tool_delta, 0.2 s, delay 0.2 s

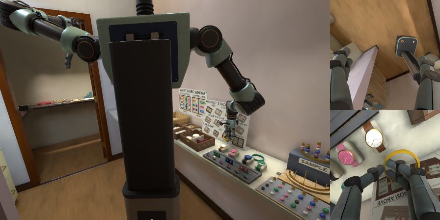R 426 489 964, 0 100 -1, -7 1 100, 2, tips 0 -9 145, 12 9 146, -12 9 146. L -540 -44 1005, 0 100 0, 100 0 -4, 126, tips 0 75 145, 12 -74 147, -12 -74 147. Base. Camera 569, -1 26 97, 100 5 0

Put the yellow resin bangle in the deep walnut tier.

R544548476507499469498t500511495i500492496m500490496 L501500500
